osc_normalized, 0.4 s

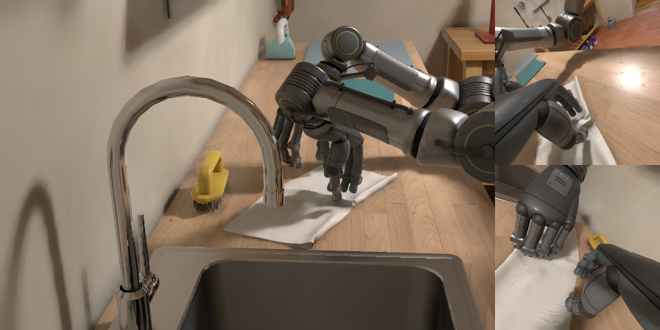R 732 -297 49, 1 1 -100, 69 73 1, 51, tips 17 21 148, 25 90 149, 5 91 149, -15 91 145, -33 93 130. L 657 -161 34, 0 -1 -100, 45 89 -1, 34, tips 18 -30 148, 25 -82 149, 5 -82 149, -15 -83 145, -33 -86 130. Camera 653 1013 527, 15 -92 -35, -99 -14 -4

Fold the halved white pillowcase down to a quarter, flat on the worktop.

[0.080, 0.304, -0.052, 0.007, 0.004, 0.225, 0.10, 0.000, 0.000, 0.000, 0.000, 0.000, 0.000, 0.000, 0.000, 0.000, 0.000, 0.000, 0.000, 0.000, 0.000, 0.000, -0.007, -0.004, -0.005, 0.003, 0.003, -0.038, 0.38, 0.000, 0.000, 0.000, 0.000, 0.000, 0.000, 0.000, 0.000, 0.000, 0.000, 0.000, 0.000, 0.000, 0.000, 0.000]
